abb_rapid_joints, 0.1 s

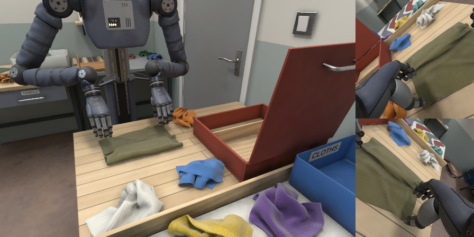R joints -2 38 -43 127 -1 -72 51, 367 -145 863, -2 2 -100, 100 9 -2, 60, tips 15 9 125, 21 86 126, 4 83 126, -13 83 122, -29 87 110. L joints -4 20 -43 123 -14 -81 48, 362 77 863, -2 -2 -100, -100 0 2, 62, tips 15 -9 125, 21 -86 126, 4 -86 126, -13 -85 122, -28 -88 109. Torso joints 809. Base. Camera 1165 -195 1304, -81 37 -46, 41 91 1
T_ROB_R: MoveAbsJ [-1.7,38.0,-43.1,126.9,-1.2,-72.3,51.2], vmax, fine, tool0;
T_ROB_R: g_MoveTo 60.0;
T_ROB_R: Set_thumb [15.0,9.3,125.0];
T_ROB_R: Set_index [20.8,85.7,125.8];
T_ROB_R: Set_middle [3.9,83.0,125.9];
T_ROB_R: Set_ring [-12.7,83.5,121.9];
T_ROB_R: Set_little [-28.7,87.3,109.5];
T_ROB_L: MoveAbsJ [-4.4,19.6,-43.4,123.2,-14.3,-81.1,47.5], vmax, fine, tool0;
T_ROB_L: g_MoveTo 62.0;
T_ROB_L: Set_thumb [14.9,-8.7,125.1];
T_ROB_L: Set_index [21.1,-85.8,125.5];
T_ROB_L: Set_middle [4.0,-85.6,125.7];
T_ROB_L: Set_ring [-12.6,-85.4,122.2];
T_ROB_L: Set_little [-28.4,-88.0,109.4];
Set_torso [809.1];
Set_base [0.0,0.0,0.0];

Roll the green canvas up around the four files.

T_ROB_R: MoveAbsJ [0.1,36.9,-42.8,125.5,0.5,-72.4,50.4], vmax, fine, tool0;
T_ROB_R: g_MoveTo 92.0;
T_ROB_R: Set_thumb [15.0,-7.8,124.5];
T_ROB_R: Set_index [20.8,99.7,126.1];
T_ROB_R: Set_middle [3.9,101.2,125.5];
T_ROB_R: Set_ring [-12.7,101.1,121.8];
T_ROB_R: Set_little [-27.6,100.9,103.7];
T_ROB_L: MoveAbsJ [-2.8,19.2,-42.4,122.1,-12.1,-80.4,46.6], vmax, fine, tool0;
T_ROB_L: g_MoveTo 93.9;
T_ROB_L: Set_thumb [15.0,8.1,124.0];
T_ROB_L: Set_index [21.1,-100.9,125.4];
T_ROB_L: Set_middle [4.0,-101.8,124.8];
T_ROB_L: Set_ring [-12.6,-101.6,121.7];
T_ROB_L: Set_little [-28.2,-100.4,104.2];
Set_base [0.1,0.0,0.0];
